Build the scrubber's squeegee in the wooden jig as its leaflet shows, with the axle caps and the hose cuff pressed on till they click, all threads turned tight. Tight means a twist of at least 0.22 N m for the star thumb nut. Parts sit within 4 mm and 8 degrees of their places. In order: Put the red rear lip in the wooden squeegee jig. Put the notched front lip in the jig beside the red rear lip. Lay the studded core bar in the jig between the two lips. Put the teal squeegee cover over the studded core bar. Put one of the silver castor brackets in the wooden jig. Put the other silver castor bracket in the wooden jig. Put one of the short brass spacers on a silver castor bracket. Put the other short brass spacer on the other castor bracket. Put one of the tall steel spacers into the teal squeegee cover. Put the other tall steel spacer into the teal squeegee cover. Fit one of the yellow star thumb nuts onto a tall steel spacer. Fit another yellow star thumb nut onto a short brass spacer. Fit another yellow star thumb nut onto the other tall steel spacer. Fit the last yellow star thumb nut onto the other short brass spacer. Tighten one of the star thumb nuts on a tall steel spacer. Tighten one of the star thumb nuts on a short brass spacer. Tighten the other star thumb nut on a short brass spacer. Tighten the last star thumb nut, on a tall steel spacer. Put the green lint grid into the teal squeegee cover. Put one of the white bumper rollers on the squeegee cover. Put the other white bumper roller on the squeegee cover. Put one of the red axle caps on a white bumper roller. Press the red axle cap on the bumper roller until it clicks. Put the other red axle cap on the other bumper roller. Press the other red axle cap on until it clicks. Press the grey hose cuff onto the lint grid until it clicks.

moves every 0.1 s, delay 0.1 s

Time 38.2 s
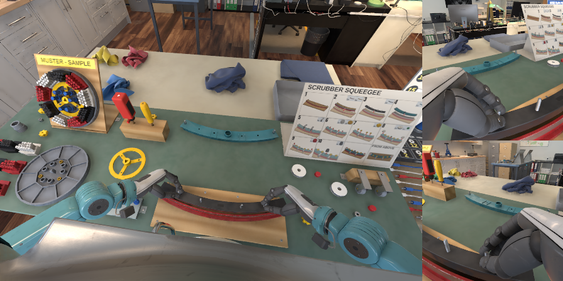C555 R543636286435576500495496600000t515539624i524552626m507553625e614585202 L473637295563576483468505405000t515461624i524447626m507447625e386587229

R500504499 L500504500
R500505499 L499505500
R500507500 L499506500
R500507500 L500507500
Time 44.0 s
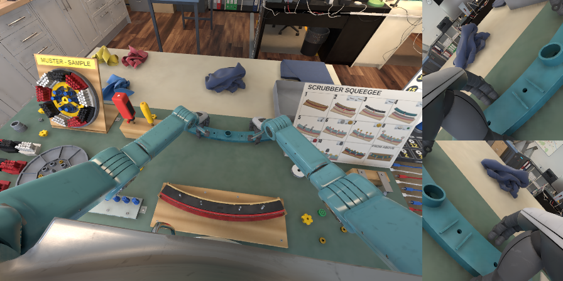C555 R549658368500600505492495600064t515507624i524586625m506587625e572591275 L490658376502600505466506406064t515493624i524414626m507414625e444592291

R500501500
Rt500504500i500497500m500497500 Lt500496500i500501500m500503500
Rt500510500i500491500m500492500 Lt500490500i500507500m500508500
Rt500512500i500488500m500488500 Lt500487500i500511500m500512500
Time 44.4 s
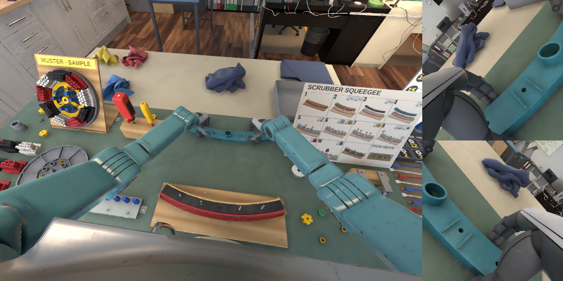C555 R549658368500600505492495600058t515510624i524583625m506583625e572591275 L490658376502600505466505406060t515492624i524416626m507417625e444592292

Rt501506500i500498500m500498500 Li500510500m500505500
Rt502521497i499492499m500493499 Lt500496500m499500500
Rt504539489i498483497m500485496 Lt501491499i499504499m500505499
Rt505548482i498476495m499478493 Lt502472494i498514497m499514496
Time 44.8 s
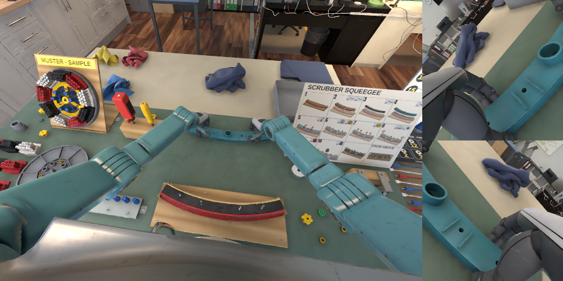C555 R549658368500600505492495600047t515517624i523578625m506578625e572591275 L490658376502600505466505406049t515487624i524423626m506422625e444592292

Rt505546482i498476494 Lt504455485i497523494m499522492
Rt505548481i498472493m499475492 Lt505451482i498525493m499523492
Rt505546482i498473493 Lt505450480i498527492m499525491
Rt504541485i498477495m500478493 Lt505453482i498526493m500524492
Rt503536489i499481496m500483495 Lt504458486i498523494m500521493
Rt502528493i499485498m500486497 Lt503465490i498519496m500518495
R500499500t502520496i499489499m500490498 L499500499t502473493i498515497m499514496
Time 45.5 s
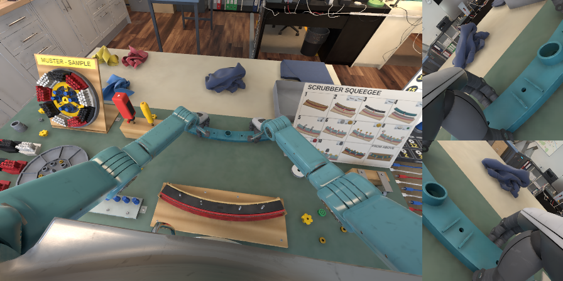C555 R549658368500600505492495600046t515517624i524578625m506578625e572591275 L490658376502600505466505406045t515484624i524424625m507424625e444592292

R497487497t501517497i499490499m500492498 L497488496t501480496i499511498m499510497
R493473491t501515497i499491498 L493473492t500489499i499507499m499507499
R486464479t501519496i499489498m499490497 L485464480t500490499m500506499
R478465468t502528493i499485497m499486496e516512478 L477465468t500484498i499508499m500507499
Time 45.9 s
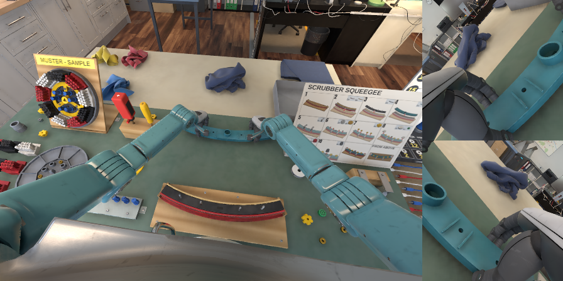C555 R547651365500600505492495600047t515516624i524578625m507578625e576594270 L488651373502600505466505406047t515486624i524424625m506424625e435595287

R473471461t504541487i498478496m499480494 L472471461t501475495i499512498m500511497
R471476458t505548481i498475493m499477492 L470476458t502464491i499518497m499516495
R470480457 L469480456t503459487i498521495m499520493
R470482456t504545483i498477494m499479493 L469481456t503459487
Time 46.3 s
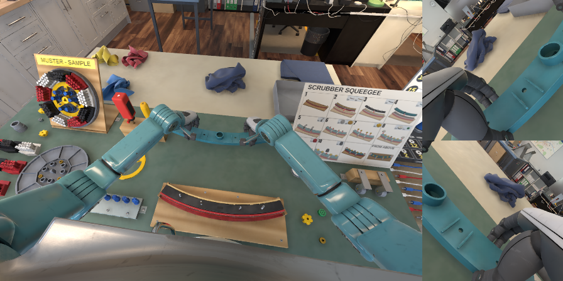C555 R536639348500600506492494599045t515517624i524577625m506577625e579600260 L477640356502600506466506406046t515485624i524424626m506424625e417599274

R469483456t503540486i498480495m499481494 L469482456t503462489m499519494
R469483456t503534490i498483497m499484496 L468483456t502465490i498519495m499518494e457490470
R469483456t502527494i499487498m500488497 L468483456t501470493i499516497m500515496
R470484457t501521496i499490499m500491498e487508487 L469484457t501477496i499512498m500512497
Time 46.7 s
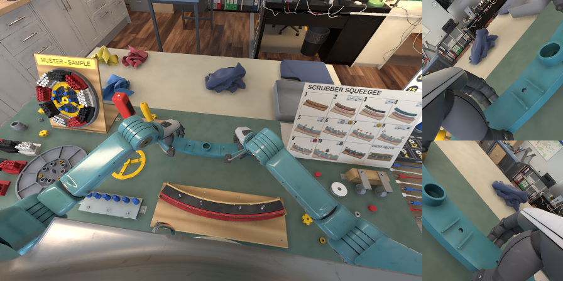C555 R523632330500600506492494599046t515517624i524577625m506578625e575605252 L464632338502600506465506406046t515485624i524424626m506424625e399596261

R474486462t500516497i499491499m500492498e487506490 L474486463t500481497i499510499m500510498
R480489471t500515498i499492499m500494499e488505493 L480489471t500485498i499509499m499508498
R488494484t501519497i499490499m499491498e492503496 L488493484t500486498i499508499m499507498
Rt502530493i499485497m499486496 Lt500482497i499509498m500508498
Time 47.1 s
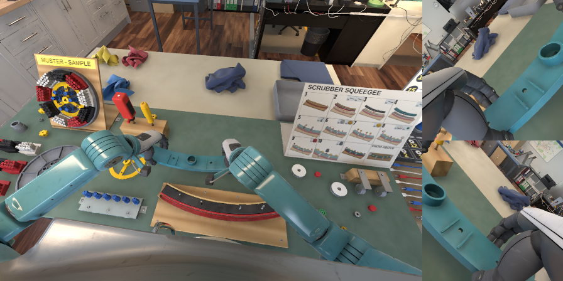C555 R513627315499600506492494599047t515515625i524578626m507578625e571607249 L454627323502600505465506406047t515486625i524424626m506424626e388589251

Rt503541486i498479495m499481494 Lt501475495i499512498m500512497
Rt503541486 Lt502468492i498516496m500515495
Rt503541486i498478495m499480494 Lt502464491i498518496m499517495
Rt503539487i498479495m499481494 Lt502465491
